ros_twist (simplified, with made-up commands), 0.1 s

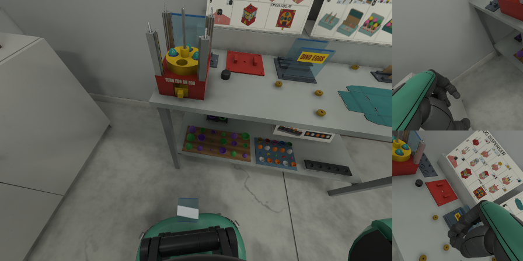R 457 -439 1089, 0 1 -100, 96 26 0, 0, tips 15 43 124, 24 51 126, 7 51 125, -10 41 60, -22 41 55. L 455 440 974, -1 0 -100, -97 25 1, 24, tips 15 -20 124, 15 -74 125, 6 -44 74, -10 -40 66, -22 -39 60. Base. Head -6 41. Camera 194 -9 1162, 54 -8 -84, -10 -99 3

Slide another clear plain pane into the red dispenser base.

right_twist: {linear: {x: 0.000, y: 0.000, z: -0.003}, angular: {x: 0.00, y: 0.00, z: 0.00}}
right_gripper: {position: 0.000}
right_thumb: {thumb_x: 0.000, thumb_y: 0.000, thumb_z: 0.000}
right_index: {index_x: 0.000, index_y: 0.000, index_z: 0.000}
right_middle: {middle_x: 0.000, middle_y: 0.000, middle_z: 0.000}
right_ring: {ring_x: 0.000, ring_y: 0.000, ring_z: 0.000}
right_little: {little_x: 0.000, little_y: 0.000, little_z: 0.000}
left_twist: {linear: {x: 0.001, y: 0.000, z: -0.093}, angular: {x: 0.00, y: 0.00, z: 0.00}}
left_gripper: {position: 0.024}
left_thumb: {thumb_x: 0.000, thumb_y: 0.000, thumb_z: 0.000}
left_index: {index_x: 0.000, index_y: 0.000, index_z: 0.000}
left_middle: {middle_x: 0.000, middle_y: 0.000, middle_z: 0.000}
left_ring: {ring_x: 0.000, ring_y: 0.000, ring_z: 0.000}
left_little: {little_x: 0.000, little_y: 0.000, little_z: 0.000}
cmd_vel: {linear: {x: 0.000, y: 0.000}, angular: {z: 0.00}}
head: {pan: 0.00, tilt: 0.00}
